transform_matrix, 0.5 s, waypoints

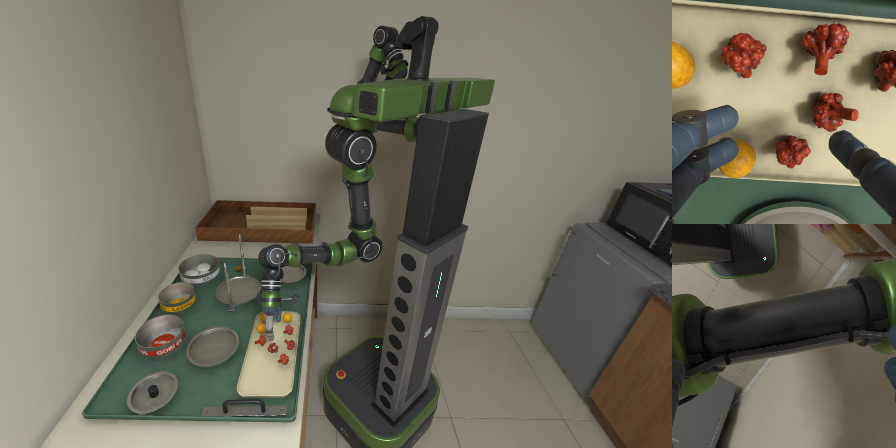R 276 -197 1513, 0 0 -100, 100 0 0, 126, tips 0 -75 146, 12 74 147, -12 74 147. L 87 522 896, 0 0 -100, -75 66 0, 58, tips 0 38 145, 12 -37 146, -12 -37 146. Base. Camera -605 895 1697, 65 -59 -48, -66 -75 3
right matrix: 0.000 1.000 -0.003 0.276 1.000 0.000 -0.001 -0.197 -0.001 -0.003 -1.000 1.513; gripper: 0.126; thumb: 0.000 -0.075 0.146; index: 0.012 0.074 0.147; middle: -0.012 0.074 0.147
left matrix: -0.658 -0.753 -0.002 0.087 -0.753 0.658 0.004 0.522 -0.002 0.004 -1.000 0.896; gripper: 0.058; thumb: 0.000 0.038 0.145; index: 0.012 -0.037 0.146; middle: -0.012 -0.037 0.146
base: 0.000 0.000 0.000

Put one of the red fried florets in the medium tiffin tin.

right matrix: 0.000 1.000 -0.002 0.276 1.000 0.000 0.000 -0.197 0.000 -0.002 -1.000 1.513
left matrix: -0.652 -0.758 0.003 0.055 -0.758 0.652 -0.003 0.546 0.001 -0.004 -1.000 0.895; gripper: 0.047; thumb: 0.000 0.033 0.145; index: 0.012 -0.031 0.146; middle: -0.012 -0.032 0.146
